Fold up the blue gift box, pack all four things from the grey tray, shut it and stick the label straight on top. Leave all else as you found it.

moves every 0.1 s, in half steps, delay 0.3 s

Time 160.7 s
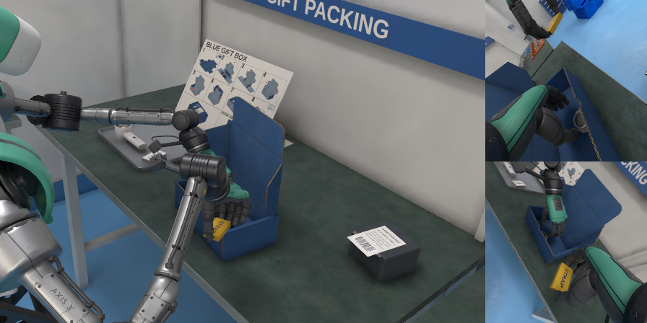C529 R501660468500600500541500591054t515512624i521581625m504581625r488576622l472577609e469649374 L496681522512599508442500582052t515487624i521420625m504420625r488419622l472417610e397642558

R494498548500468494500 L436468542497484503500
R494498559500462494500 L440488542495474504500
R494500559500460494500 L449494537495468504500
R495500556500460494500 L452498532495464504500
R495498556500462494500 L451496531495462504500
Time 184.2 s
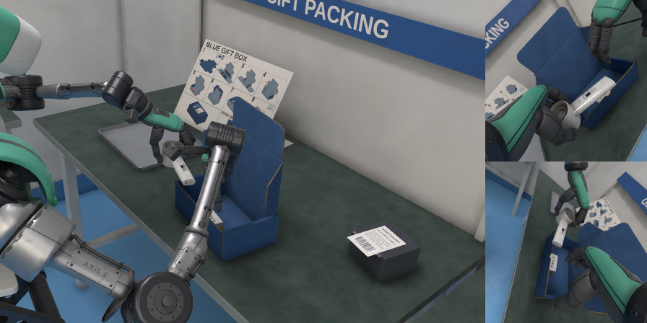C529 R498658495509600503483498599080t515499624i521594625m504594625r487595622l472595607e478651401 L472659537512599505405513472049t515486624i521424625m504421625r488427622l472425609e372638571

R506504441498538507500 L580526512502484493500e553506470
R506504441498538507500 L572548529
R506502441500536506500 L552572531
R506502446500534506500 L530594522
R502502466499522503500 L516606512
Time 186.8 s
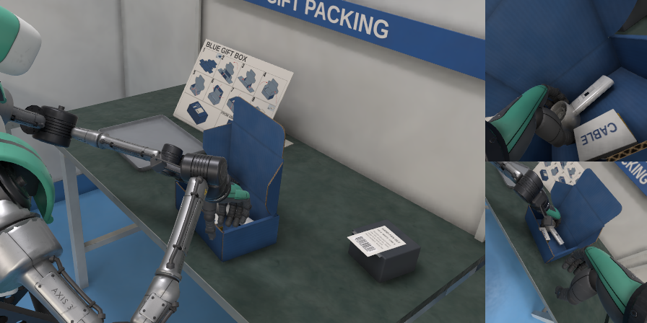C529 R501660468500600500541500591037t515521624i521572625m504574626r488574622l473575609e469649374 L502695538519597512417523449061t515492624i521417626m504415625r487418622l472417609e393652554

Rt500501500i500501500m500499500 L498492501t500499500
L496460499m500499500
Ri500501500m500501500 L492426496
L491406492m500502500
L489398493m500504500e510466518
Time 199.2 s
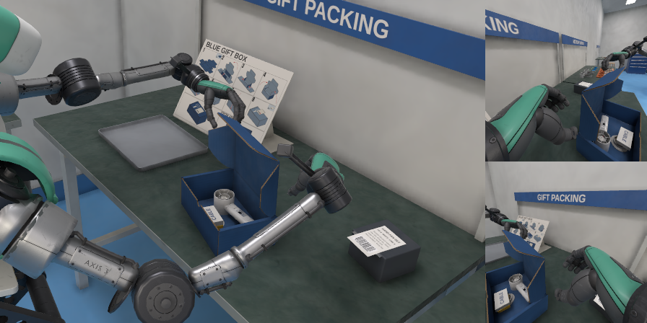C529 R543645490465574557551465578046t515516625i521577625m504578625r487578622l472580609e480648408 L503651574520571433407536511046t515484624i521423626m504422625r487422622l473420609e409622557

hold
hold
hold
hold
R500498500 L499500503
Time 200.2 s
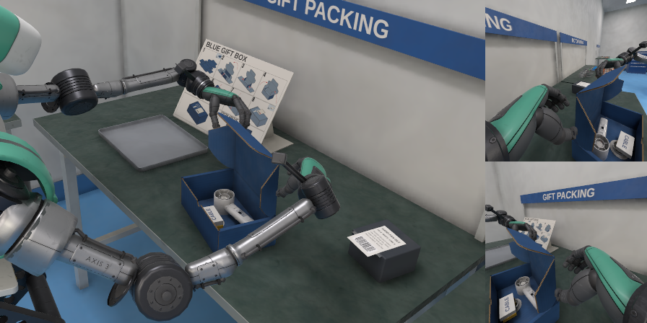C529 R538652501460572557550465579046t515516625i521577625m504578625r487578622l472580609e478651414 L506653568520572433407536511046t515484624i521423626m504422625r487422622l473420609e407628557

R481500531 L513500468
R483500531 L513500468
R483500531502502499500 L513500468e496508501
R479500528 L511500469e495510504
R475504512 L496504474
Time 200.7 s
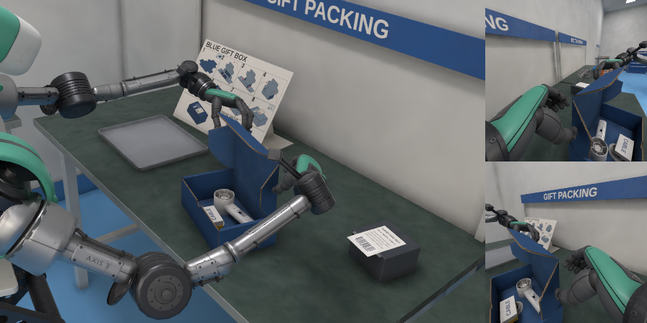C529 R536652505460572557550465579046t515516625i521577625m504578625r487578622l472580609e477652415 L508653564520572433407536511046t515484624i521423626m504422625r487422622l473420609e406631557

R472510497t501502500 L479510480
R469512489 L470512485500500500500
R468512487t502502500 L470514485
R471514488 L472514486t501499500
R471518488 L472516486t502499500
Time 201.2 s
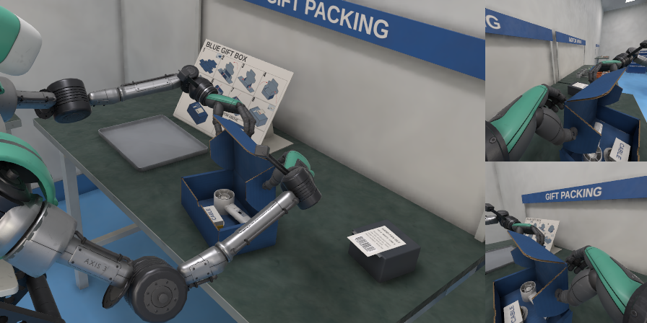C529 R530653510461571558551464578047t514516625i521577625m504578625r487578622l472580609e475655415 L508654557520572433407536511047t514485624i521423626m504422625r487422622l473420609e401636559

R474522490t502500499 L475520487
R475524489 L475524489t502499500
R478526490 L477526488
R478528490 L480528490
R480528492t502499501e485512480 L482530489
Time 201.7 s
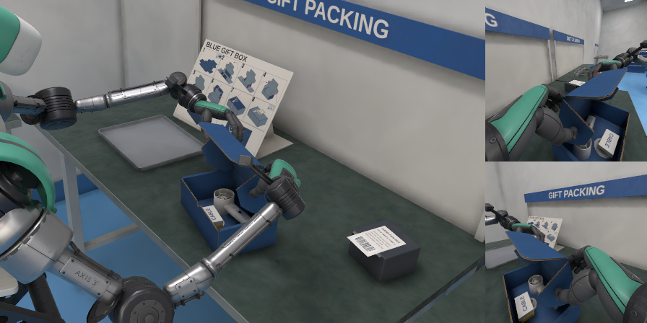C529 R523658507461571558551464578045t515517624i521578625m504578625r487578622l472580609e470662409 L501658554520572433407536511047t515484624i521422626m504422625r487422622l473420609e391643562

R483530493i500498500 L482532491
R486532494 L485532492i500503499
R488532495t501501500 L488532495
R493520498i500498500 L495522497m500501500
Li500502500m500502500
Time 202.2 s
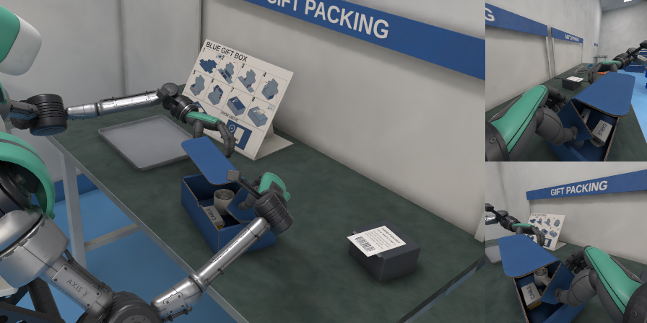C529 R518665504461571558551464578047t515515624i521578625m504578625r487578622l472580609e465666405 L496665551520571433407536511047t515484624i521421626m504422625r487422622l473420609e385648562

Rt501502500m500498500
Rt501503500 Lt500498500m500501500l500502500
R501498497498500501500t501499500i500503500m500501500r500503500l500504500 Lt500494499i500502500r500501500l500505500
R502480480487504498500t501493500i500510500m500508500r500509500l500509500 Lt500492499m500502500
R501460464478510497500t501485500i500516500m500516500r500514500l501510499 Li500503500
R488448464471514495500t500484500r500512500l501508498 L499502498t501494500i499504500m499504500r500502500
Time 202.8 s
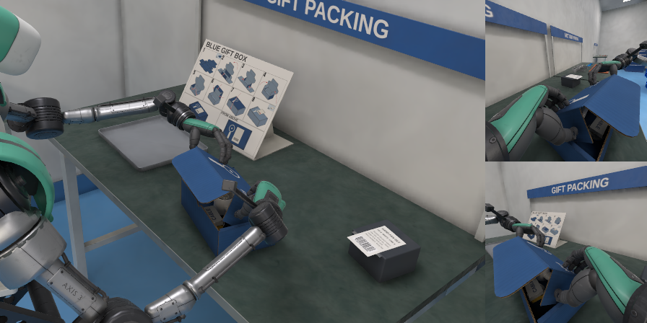C529 R516669503461571558551464578048t515515624i521577625m504579625r487578622l472580609e463667404 L494669551520571433408536511048t515485624i521423625m504421625r487422622l473420609e383650561

R472452473467514494500t499491500m500507500l500506498 Lt501497500i499502500m499503500r500501500l500501500
R460454488464514493500t499498500 Lt501499500
R454460500465512495500 Lt501500500i500501500m500502499
R453468517467512494500
R454476534467514494500 Lt502501500
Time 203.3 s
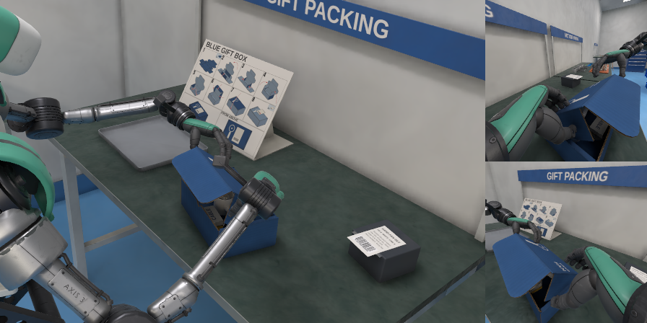C529 R514661496469583546557478579079t516499625i521593626m504594626r487593622l473590609e467662396 L494669551520571433408537511042t514480624i521424625m504421626r487422622l473425609e383650561

R460486546467514494500 Li500501500
R467496555467514494500 Lt501501500i500501500
R473502559466514492500 Li500499500m500501500
R473504561466514492500
R472504568471512495500
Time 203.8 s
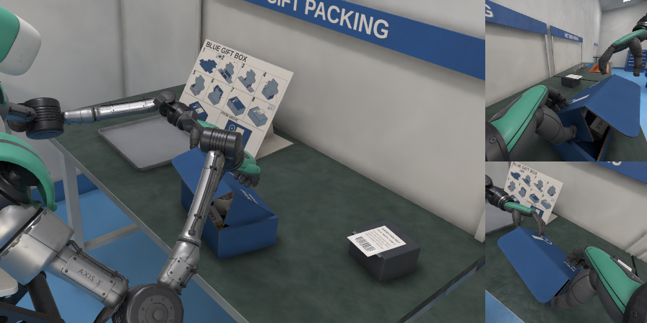C529 R503654501479595521566498575078t515500625i521593625m504593626r487593622l472595607e476654404 L494669551520571433408536511044t515481624i521424625m504421625r487422622l473426609e383650561

R468508571477510495500 Li500501500
R477518552491506486500
R488528527505502477500
R496530508512500471500
R501528504514500470500
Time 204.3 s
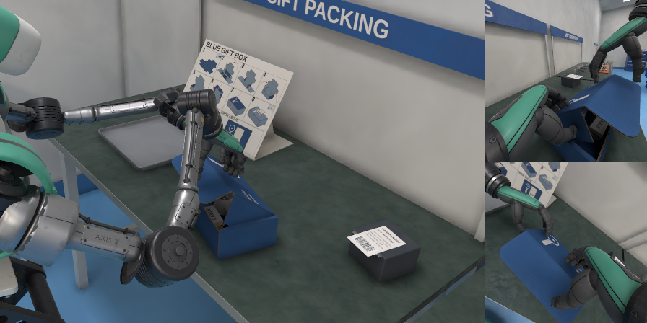C529 R496655517485599496575514565078t515500625i521593625m504593626r487593622l472595607e478646428 L494670551520571433407536511045t515482624i521423625m504421625r488422622l473426609e383650561

R508528506514498472500
R515528508512498477500
R521526508506500487500t500504500i500498500
R526524508t500509501i500496501m500498500r500495500l500495502
R526524510499500504500t500509501 L502502499
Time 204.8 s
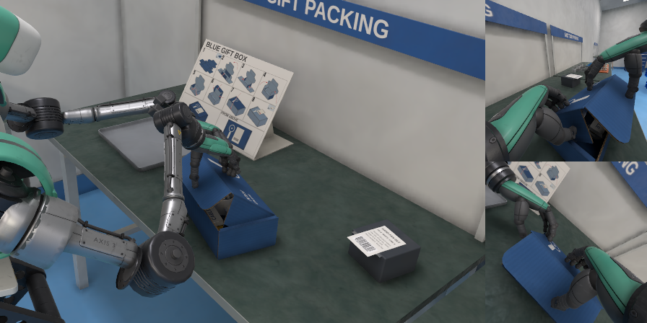C529 R495662521507600503576493564079t515499624i521593625m504593626r487593622l472595607e477650424 L494670551520572433407536511045t514482624i521423625m504421625r488422622l473426609e383650561

R525522511496500508500t500502500i500502500m500500499r500501500l500501500 L500504500
R512524505501500497500m500501500 L499512498e497498503
R497526499507500483500i500502499 L497520499
R490524495510500480500t499503500 L495522504t501499500
R490518495509500482500t499505501 L493520511r499500500
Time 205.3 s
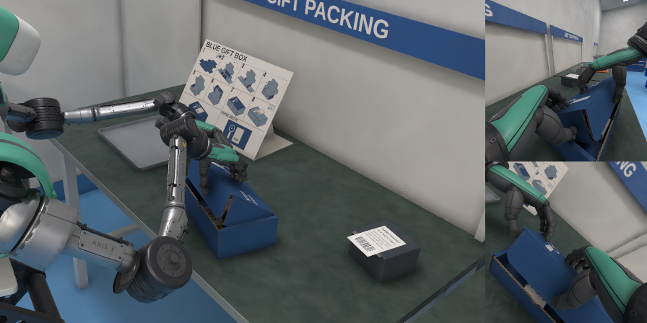C529 R502668524512599506576487564076t515500625i521592626m504592625r487590622l472591609e476651424 L494670550520571433407536511046t514483624i521424625m504421625r488422622l473426609e383650561

R492516496506500487500 L491518518r499500500
R495514497503500491500t499506501i500499500 L490518522t501498500r499500500
Rt498506501 L493514517t501497500m500503500
R500504500t498507501 Lt500501500i500499500m500504500r500506499l500494500
Lm499506499r500508499
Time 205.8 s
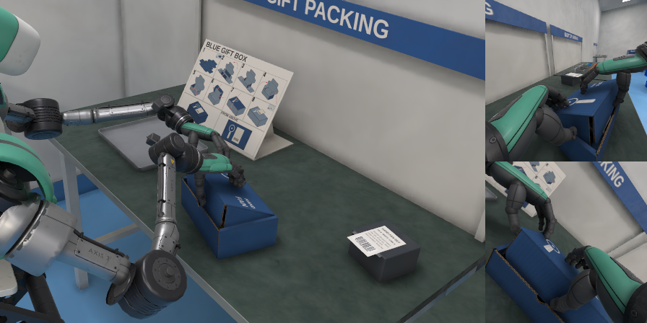C529 R500674523525596512573473563081t516497624i521594625m504593626r487593622l473593608e474656419 L493673552521571433408537511047t514483624i521424625m504419625r488418622l473426609e383650561

Rt498507501i500498501 Lm499507499r500509499
R502502499501500502500t498507500 L498504507m499508499r499510499l500499500
R492494496499500511500 L499476530501500504500m499508499r499511499
R482484491496498520500t498507500i500497501 L497448549504498505500m499508499r499511499
R474480490492498526500t499506500i500495501e509486510 L481436540514496506500m500502499r500500501
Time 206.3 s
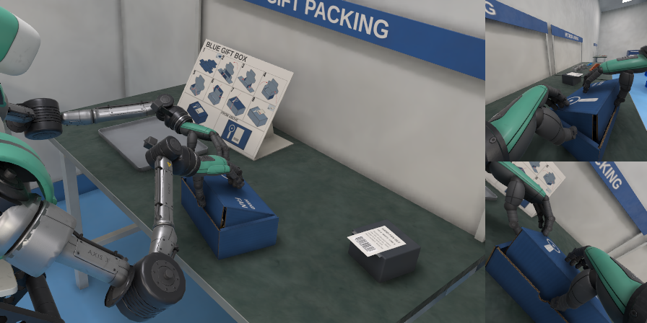C529 R500674523527595512573471563080t515499624i521594625m504593626r487593622l473593608e473656418 L492674554521571433408537511047t515483624i521423625m505419626r488417622l473420609e383650561

R468484487488498527500t500501500i500494500 L459450515525494511500m500498500r501496501
R463490484485500526500t501496500m500497500 L443470491532492513500m500496500r501495501
R463498484484500522500t501495500i500494500 L436482479533492512500m500497501
R468510485483500520500m500496500 L434490473532494513500
R473518488485500518500i500496501m501496500 L437490474532494513500e430458523
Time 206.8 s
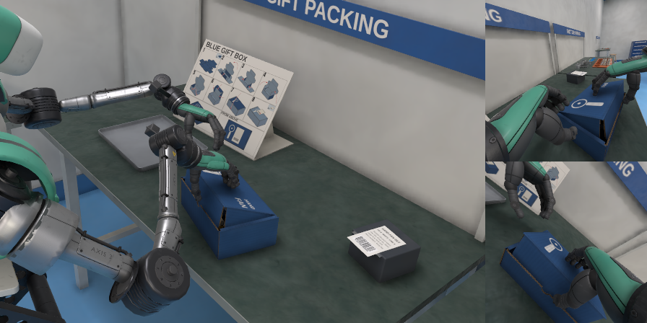C529 R495671521510599508576487564074t514506624i521595625m504595625r487593622l473593608e475654420 L488664562518578441406531512044t515483624i521423625m504426624r487425622l473420609e378644566

R482520491489500512500 L436492472532494513500
R488518495i500499501 L436490472532492513500
R493516498 L436492472532492513500
R496514499i500501500 L438490472532494513500
R497516499 L438492472532494513500
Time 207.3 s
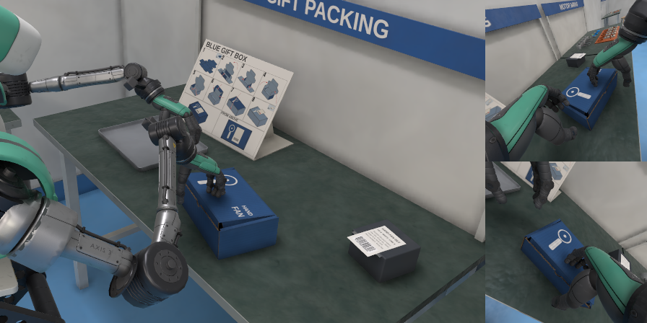C529 R487673517494600495576508564075t515501624i521590626m504592625r487593622l473593608e474654423 L471662556511594468402516512046t515483624i521423625m504423625r488423622l473420609e359634573

R497516497m500501500 L444494476529494512500
R497510499i500501499 L464496486520496508500
Rm499501500
Ri500501499
Ri500501500 L502500499
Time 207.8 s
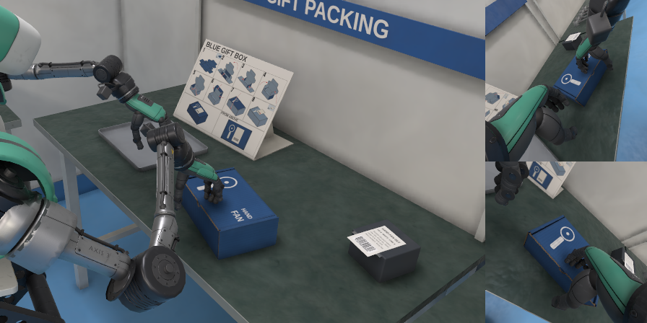C529 R485677516494600495576508564076t515501624i521591626m505592625r487593622l473593608e473656422 L454660550502600497400502507046t515483624i521423625m504423625r488423622l473420609e347626574

R500498500499500503500
R501464496
R505430488501498502500 L500500500
R513426462502494499500
R523446434502488499500
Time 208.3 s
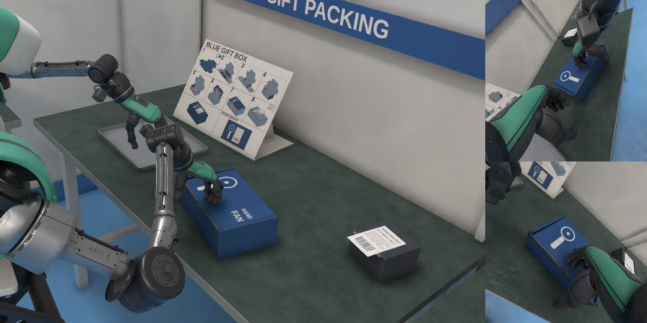C529 R485677516494600495576508564076t515501624i521593625m504593625r487593622l473593608e473656422 L452660550500600500400500507046t515483624i521423625m504423625r488423622l473420609e347625574

R527468416501482497500
R529482409503476497500e510492400
R529490409504474499500e502490390
R529492409504472499500
R527492409503472497500
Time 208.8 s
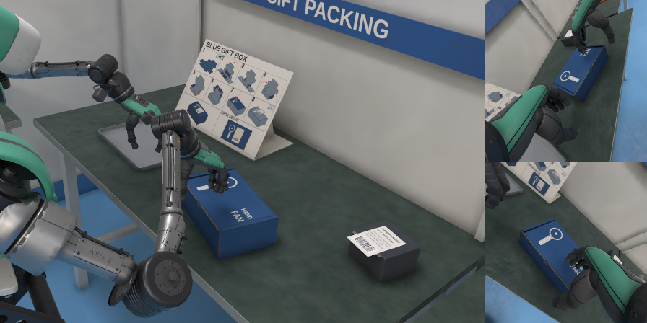C529 R489663504495600496571507570077t515501624i521593625m504593625r487593622l473593608e477653413 L452660550500600500400500507046t515483624i521423625m504423625r488423622l473420609e347625574

R527492409503474497500
R529494409503474497500
R527494416503474497500
R518494446502484499500
hold
